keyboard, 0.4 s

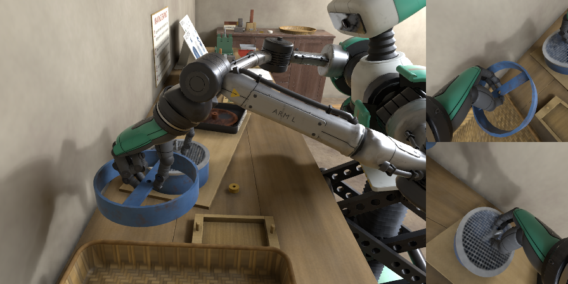R -87 395 689, -2 100 -1, -100 -2 2, 18, tips 16 29 124, 23 63 126, 6 61 126, -10 43 56, -22 42 51. L -104 303 421, -1 100 0, 96 1 -27, 19, tips 16 -30 124, 24 -64 125, 6 -64 124, -10 -43 56, -22 -42 51. Base. Camera 486, 1 48 88, 100 -2 0

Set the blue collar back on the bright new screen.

R> d2 r40 w4 z14 thumb 0 -10 0 index 0 9 0 middle 0 11 0 ring 0 -2 3 little 1 -2 2 L> d1 w13 x15 thumb -1 0 0
